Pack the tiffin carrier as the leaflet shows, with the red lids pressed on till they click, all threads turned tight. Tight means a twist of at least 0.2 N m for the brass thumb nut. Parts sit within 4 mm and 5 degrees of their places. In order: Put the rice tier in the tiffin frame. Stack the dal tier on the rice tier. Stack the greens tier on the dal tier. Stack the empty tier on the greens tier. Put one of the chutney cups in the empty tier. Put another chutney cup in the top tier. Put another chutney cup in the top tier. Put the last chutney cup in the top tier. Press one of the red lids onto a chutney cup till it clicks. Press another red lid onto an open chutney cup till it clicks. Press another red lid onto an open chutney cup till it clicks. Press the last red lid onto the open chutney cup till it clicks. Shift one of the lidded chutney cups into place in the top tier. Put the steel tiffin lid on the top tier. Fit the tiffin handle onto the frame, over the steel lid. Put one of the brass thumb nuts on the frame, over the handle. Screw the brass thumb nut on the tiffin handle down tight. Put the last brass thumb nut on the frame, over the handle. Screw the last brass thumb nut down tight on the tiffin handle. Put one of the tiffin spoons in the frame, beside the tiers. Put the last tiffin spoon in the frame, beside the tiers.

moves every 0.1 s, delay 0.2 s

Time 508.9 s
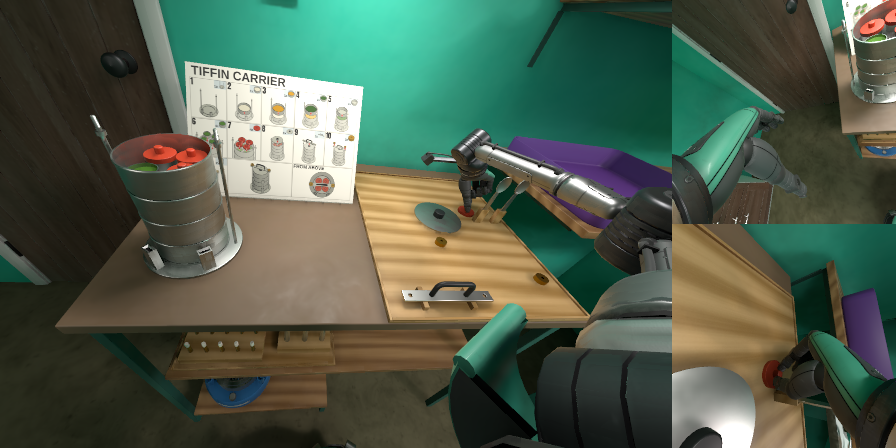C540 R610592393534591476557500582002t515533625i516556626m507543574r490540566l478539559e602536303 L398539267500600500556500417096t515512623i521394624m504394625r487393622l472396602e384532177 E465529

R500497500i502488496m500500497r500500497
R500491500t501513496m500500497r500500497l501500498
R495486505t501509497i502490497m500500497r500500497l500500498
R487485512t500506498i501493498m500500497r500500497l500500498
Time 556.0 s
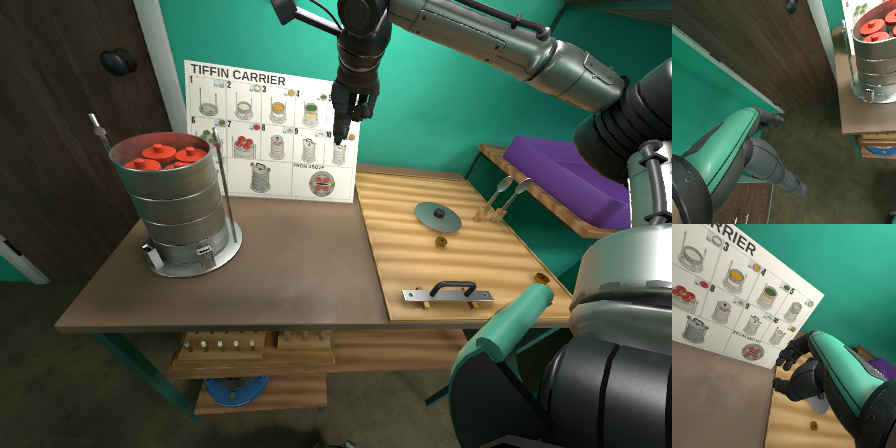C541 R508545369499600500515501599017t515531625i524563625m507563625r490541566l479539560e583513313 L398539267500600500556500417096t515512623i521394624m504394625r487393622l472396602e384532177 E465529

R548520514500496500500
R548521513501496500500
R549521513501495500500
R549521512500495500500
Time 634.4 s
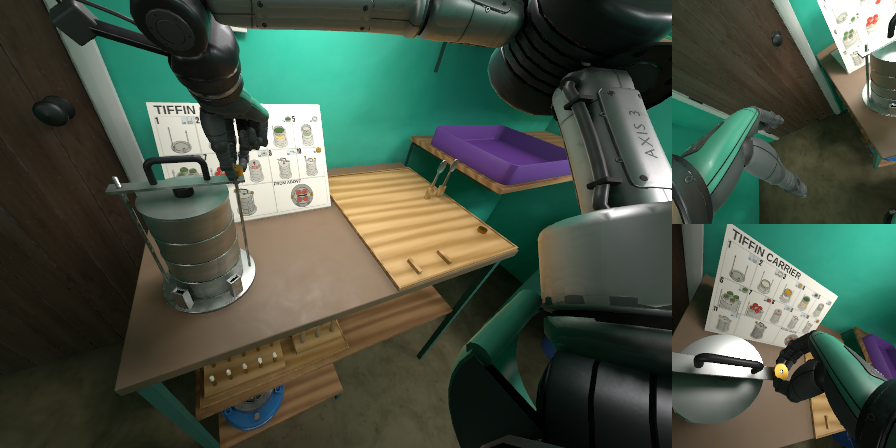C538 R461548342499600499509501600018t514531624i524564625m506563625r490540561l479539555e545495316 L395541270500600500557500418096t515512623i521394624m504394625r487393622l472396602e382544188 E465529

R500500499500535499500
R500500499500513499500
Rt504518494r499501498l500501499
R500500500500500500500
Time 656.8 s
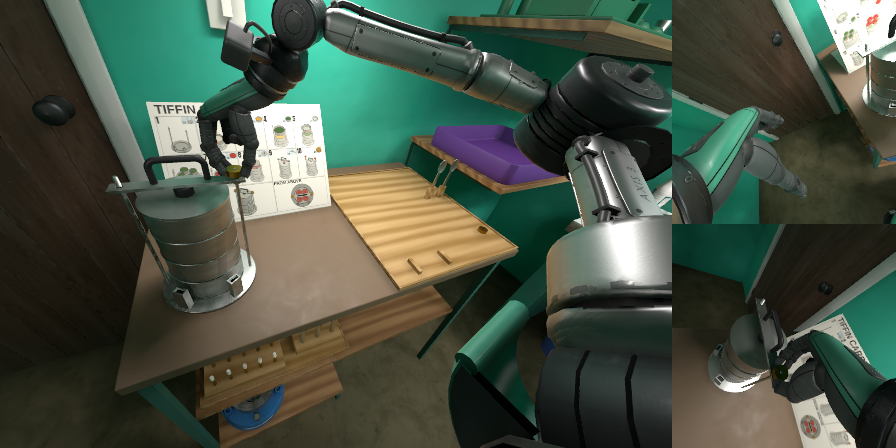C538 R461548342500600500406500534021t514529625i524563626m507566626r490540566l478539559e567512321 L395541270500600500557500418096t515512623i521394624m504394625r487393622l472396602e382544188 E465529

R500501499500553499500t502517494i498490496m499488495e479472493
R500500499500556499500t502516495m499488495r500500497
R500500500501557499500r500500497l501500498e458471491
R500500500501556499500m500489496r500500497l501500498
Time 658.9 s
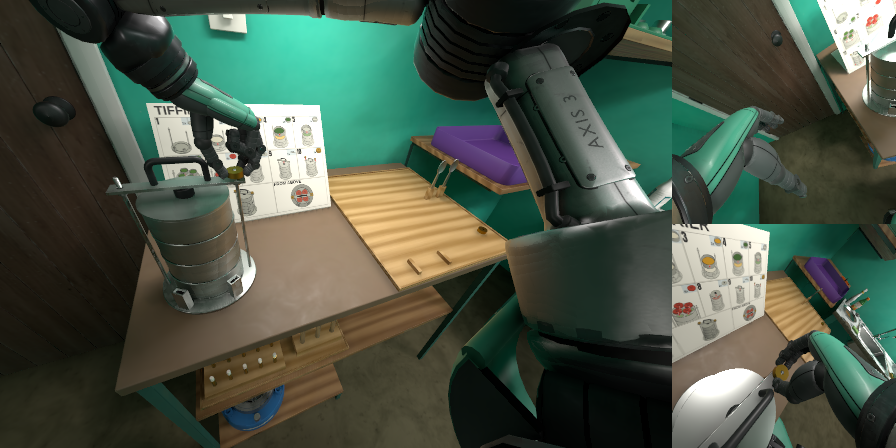C538 R461549342500600500568500573020t516530624i524563625m506565626r490542556l478542551e527495313 L395541270500600500557500418096t515512623i521394624m504394625r487393622l472396602e382544188 E465529

R501500499500446501500t499497500i500502500m500502500
R502499499500444501500t499497500i500502500m500503500e553510510
R501499500500444501500t500498500
R501499500500444501500e549522508
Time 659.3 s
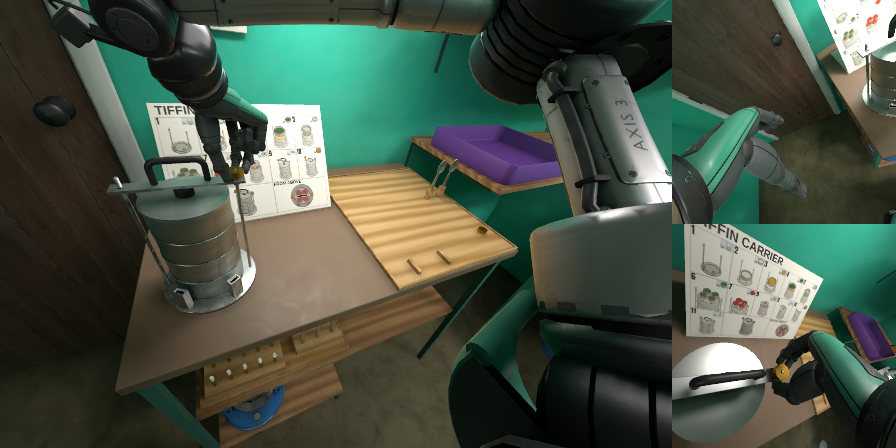C538 R461549342500600500511500599025t515527624i524567626m506568626r490542556l478541551e541495316 L395541270500600500557500418096t515512623i521394624m504394625r487393622l472396602e382544188 E465529

R501500500499444501500i500501500r500499502l501500501
R501499500499444501500i500502500r500499506l501498503
R501499501500446502500e523527506
R501499502500449502500l501498503
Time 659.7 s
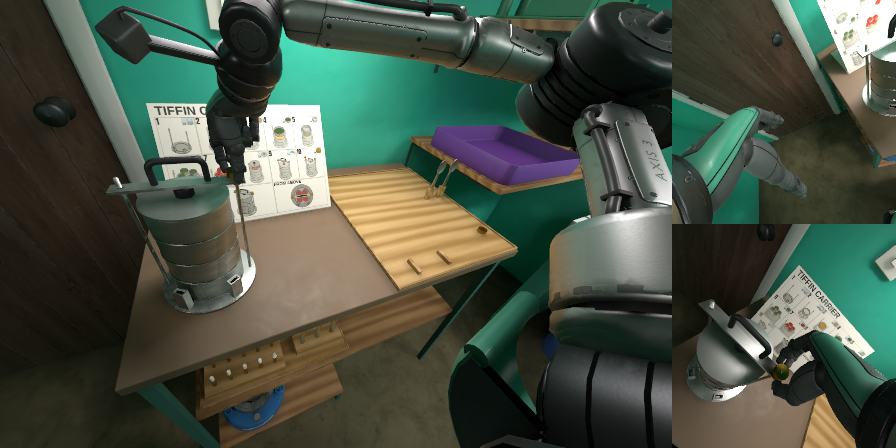C538 R461549342501600500426501567027t515526624i524568625m506569626r490541558l478541552e564507320 L395541270500600500557500418096t515512623i521394624m504394625r487393622l472396602e382544188 E465529

R501499501500464502500t500499501r500500503l501499502
R500500501499485501500l500500502
R500500500499497500500r500500502l500500502
Rr500500502
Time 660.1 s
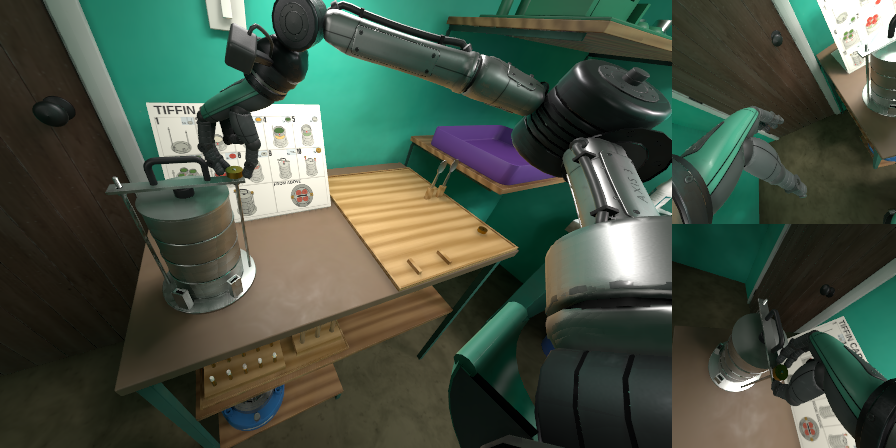C538 R462548342499600501402499522029t515525624i524569625m506569626r490540563l479539556e567513322 L395541270500600500557500418096t515512623i521394624m504394625r487393622l472396602e382544188 E465529

Rt500502500i500499500m500498500r500500503l500500503
R500500500500501500500t500506500i500495500m500494500r500500502
R500500500500502500500
R500500500500505500500t500506500i500495500m500494500
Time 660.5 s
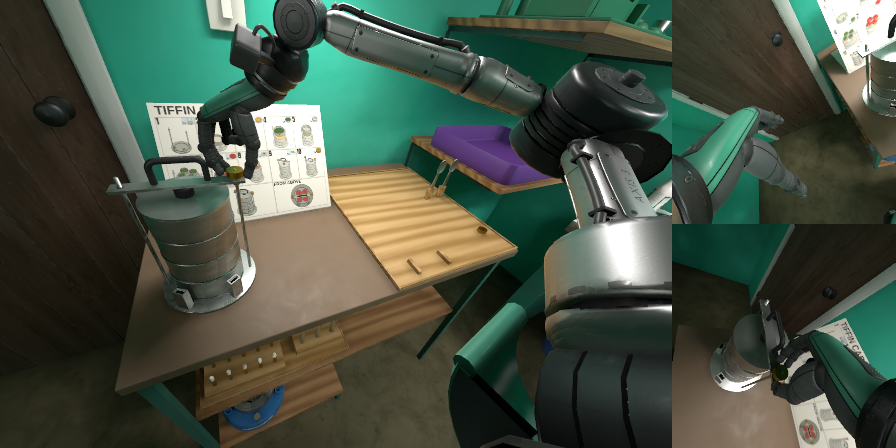C538 R461549342500600500402500522026t515527625i524567625m506567626r490540566l478539559e567514322 L395541270500600500557500418096t515512623i521394624m504394625r487393622l472396602e382544188 E465529

R501500500500509500500t500502499i500499500m500498499
R501501500500523499500t501509497i499496498m500495497r500500499l501501499
R500501499499541499500t502516495i499493498m499492496r500500497l501500497
R499500499500551499500t502519494i498490497m499490496
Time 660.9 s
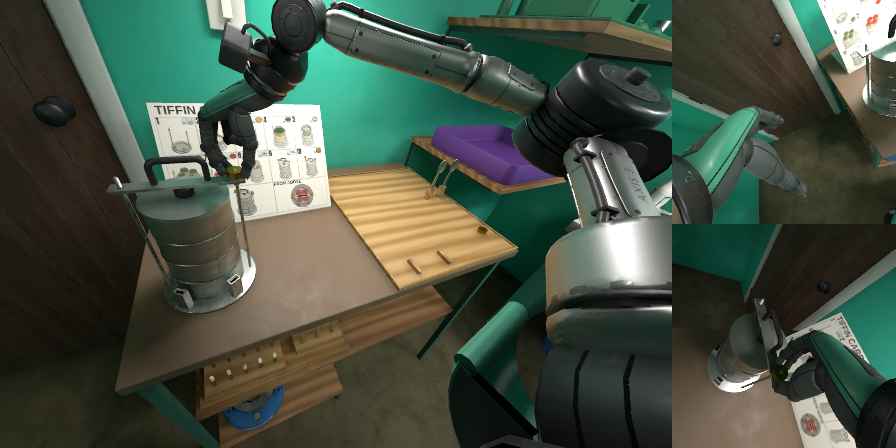C538 R462549342500600500408500539020t515530624i524565626m506565626r490540566l479539559e567512321 L395541270500600500557500418096t515512623i521394624m504394625r487393622l472396602e382544188 E465529

R499500499500555499500r500500497l501500497e473472494
R499500500500556499500r500500497l501500497
R499500500501556499500t503517494r500500497e454474492
R499500500501556499500r500500497l500500498
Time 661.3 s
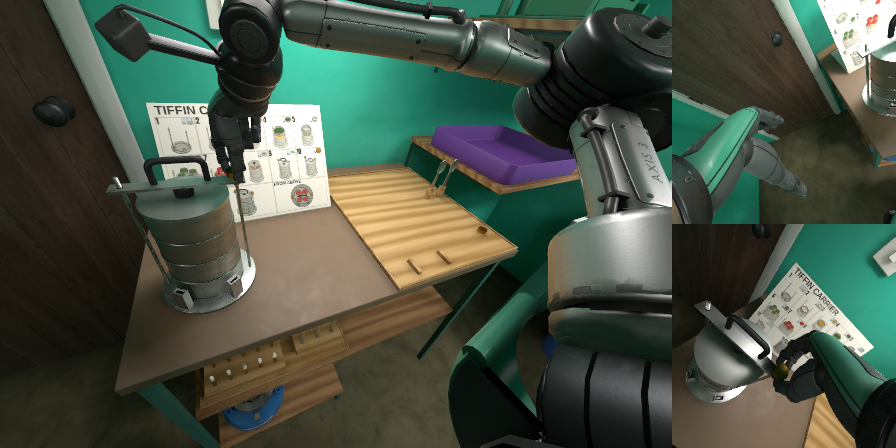C538 R461549342500600499453501588018t514531624i524565625m506564625r490540563l479539556e561505320 L395541270500600500557500418096t515512623i521394624m504394625r487393622l472396602e382544188 E465529

R499500501500557499500e446485490
R499500501500557498500r500500497l500501498
R499500500500556498500e447494486
R499500500500541499500e461494486
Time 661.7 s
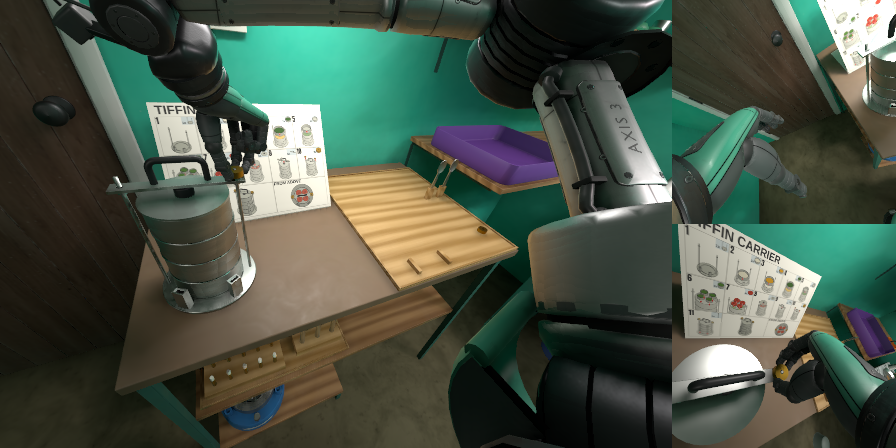C538 R461549342499600500543500590018t514530624i523564625m506563625r491540559l479539553e535495315 L395541270500600500557500418096t515512623i521394624m504394625r487393622l472396602e382544188 E465529

R499499500500519499500t503519494m500493497r499501498l500501499
R500500500499505500500
R500500500
Rt504517495r500501499
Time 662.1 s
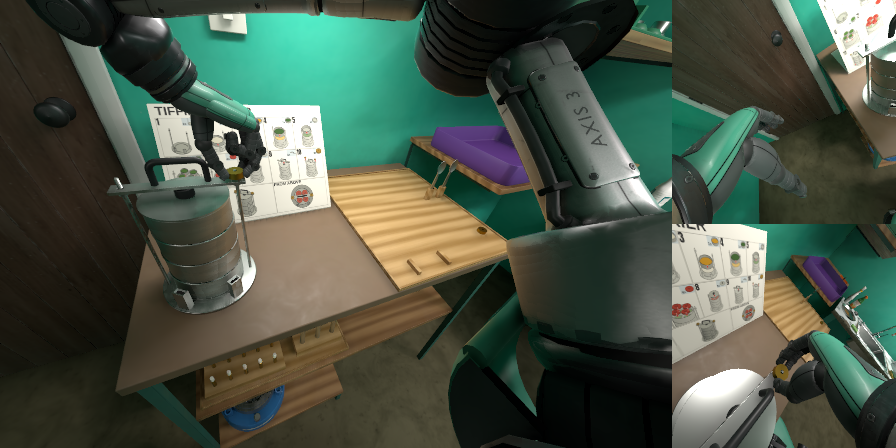C538 R461549342500600501573499568018t514530624i523564625m506564625r490541557l479540552e526494312 L395542271500600500557500418096t515512623i521394624m504394625r487393622l472396602e382544188 E465529

R500500500500496500500t502508498i500496499m500496499r500501500
R500500500500491500500t500499500i500501500m500499500r500499500
R500500500500477500500m500501500r500499500
R500500500499459501500t499499500i500502500m500502500e535496505
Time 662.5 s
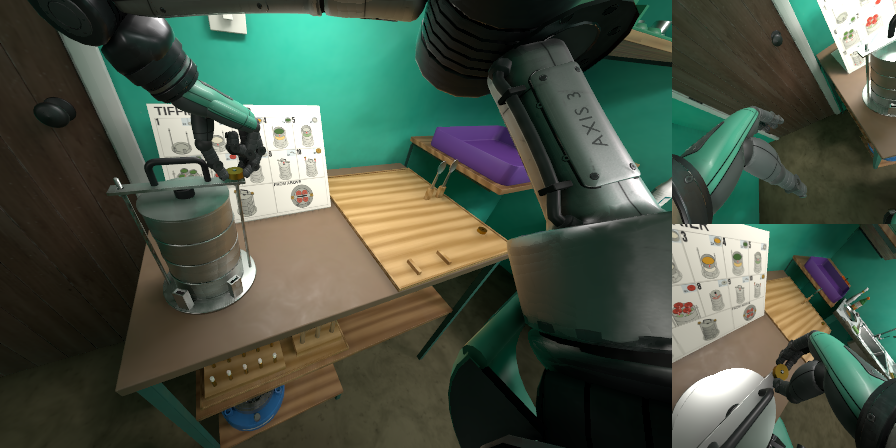C538 R461549342500600500571500571019t514530624i524564625m506564625r490541557l479541551e526494312 L395542271500600500557500418096t515512623i521394624m504394625r487393622l472396602e382544188 E465529

R501500500499448501500t499498500i500502500m500503500
R502500499500444501500t499497500i500503500m500503500e553507510
R501499499500444501500i500502500
R502499499500444501500e550521509
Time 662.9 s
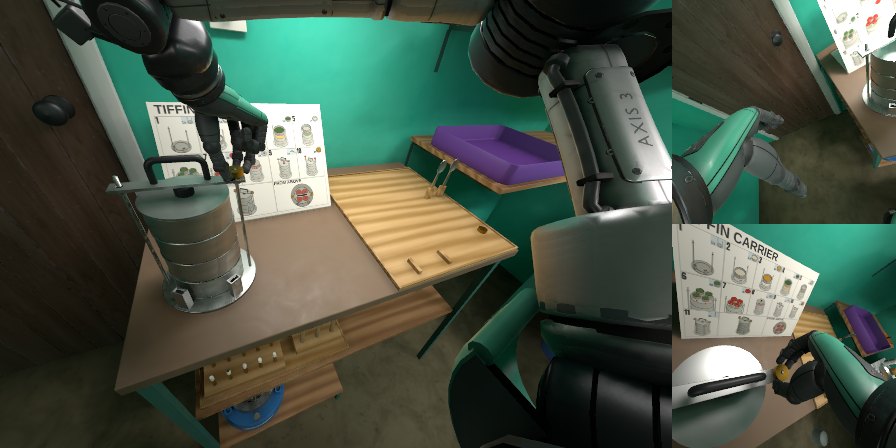C538 R461549342500600499517501599024t514527624i524567625m505566626r490540557l479541551e539493314 L395541270500600500557500418096t515512623i521394624m504394625r487393622l472396602e382544188 E465529

R502500499500444501500t501499500r500500503l500498502
R501499500500444501500r500499504l500499505
R501499501499446501500l500499505e527528507
R501500501499448501500m501501500r500501504
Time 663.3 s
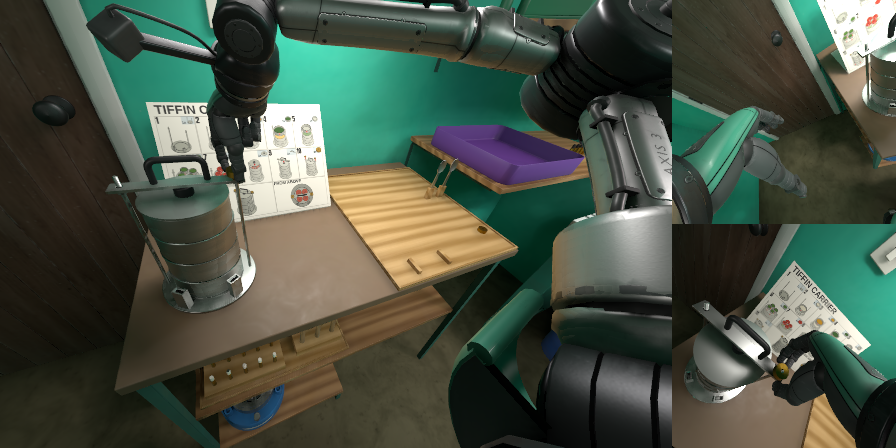C538 R461548342501600500438500578028t514526624i524568625m505568626r490540558l479540552e560501318 L395541270500600500557500418096t515512623i521394624m504394625r487393622l472396602e382544188 E465529

R500499501499459502500r500501504
R500500501499479502500l500500502
Rr500500502
R500499500500499500500r500500502
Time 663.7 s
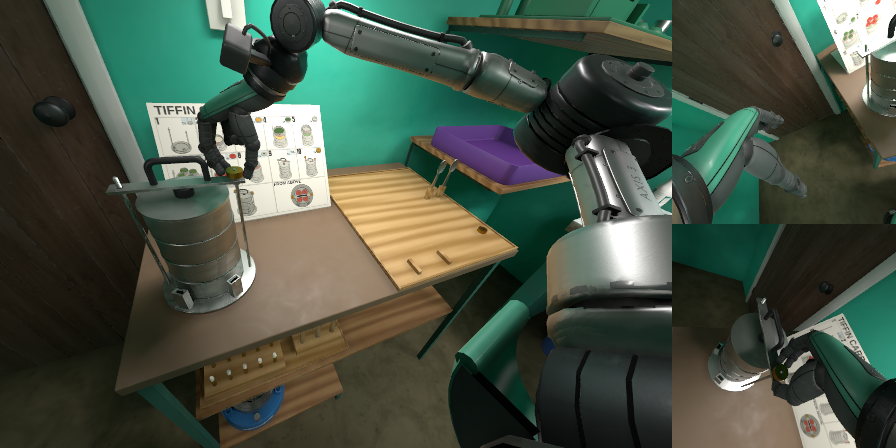C538 R461549342500600500403500522028t515525624i524568625m506569626r490540564l478539557e567513322 L395541270500600500557500418096t515512623i521394624m504394625r487393622l472396602e382544188 E465529

Rl501500501
Rl501500501
Rt500504500i500495500m500494500l501500501
R501500500500502500500
R501500500500504500500t500504500i500495500m500494500
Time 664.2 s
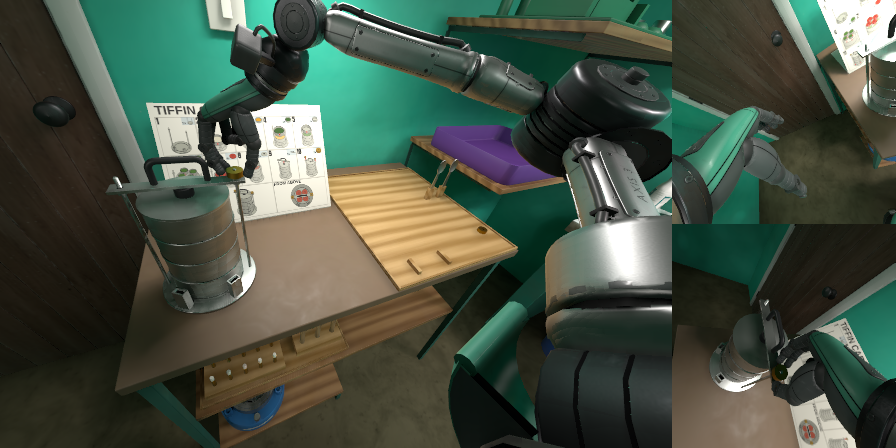C538 R461548342500600500402499521028t515525624i524568625m506569626r490540566l479539559e567513322 L395541270500600500557500418096t515512623i521394624m504394625r487393622l472396602e382544188 E465529

R500500500500508500500t500504500i500499500m500499499
R500500500500518499500t500499500i500499500m500498499
R501500499500535499500t501509498i499495499m499493498r500500499
R500501499500549499500t503519494i498489497m499488496r500500497l500500498
